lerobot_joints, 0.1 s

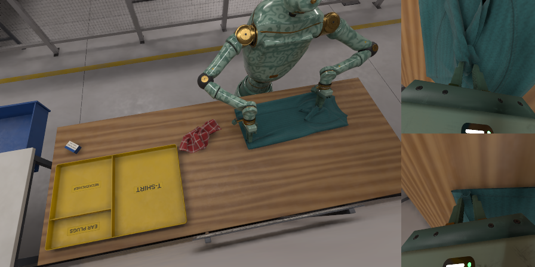R joints 62 55 -72 108 64 -76 -14, 544 -270 27, 49 4 -87, -87 -4 -49, 21. L joints 57 62 -81 138 58 -95 21, 398 235 32, 46 1 -89, -89 -5 -46, 21. Torso joints 291. Base. Camera 967 -618 1137, -42 5 -91, 18 98 -3
{"right_j1.pos": 61.5, "right_j2.pos": 55.1, "right_j3.pos": -72.2, "right_j4.pos": 108.1, "right_j5.pos": 63.9, "right_j6.pos": -75.9, "right_j7.pos": -13.6, "right_grip.pos": 19, "left_j1.pos": 57.2, "left_j2.pos": 62.1, "left_j3.pos": -81.3, "left_j4.pos": 137.7, "left_j5.pos": 57.6, "left_j6.pos": -95.4, "left_j7.pos": 20.8, "left_grip.pos": 19, "t1.pos": 291.2, "forward.pos": 0.0, "left.pos": 0.0, "turn_left.pos": 0.0}

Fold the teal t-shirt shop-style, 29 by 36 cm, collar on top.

{"right_j1.pos": 63.8, "right_j2.pos": 54.3, "right_j3.pos": -72.6, "right_j4.pos": 106.4, "right_j5.pos": 71.9, "right_j6.pos": -80.4, "right_j7.pos": -15.0, "right_grip.pos": 25, "left_j1.pos": 59.3, "left_j2.pos": 61.6, "left_j3.pos": -80.7, "left_j4.pos": 137.0, "left_j5.pos": 65.5, "left_j6.pos": -97.2, "left_j7.pos": 19.8, "left_grip.pos": 25, "t1.pos": 291.2, "forward.pos": -0.2, "left.pos": 0.0, "turn_left.pos": 0.0}
